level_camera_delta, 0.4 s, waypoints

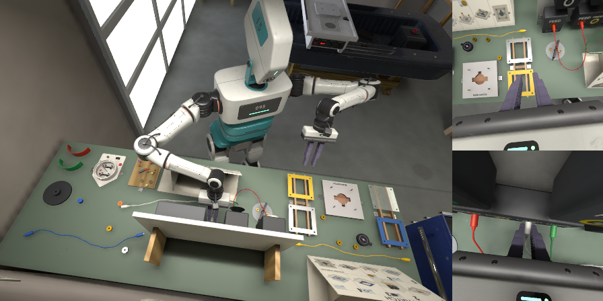R -2 1040 273, -4 93 -36, -99 0 12, 14. L 415 835 472, -3 90 -43, -100 -1 6, 25. Base. Camera 1112, 5 85 53, 100 -6 0

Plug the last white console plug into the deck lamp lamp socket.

R499500499499500500511 L500500500 B499500500
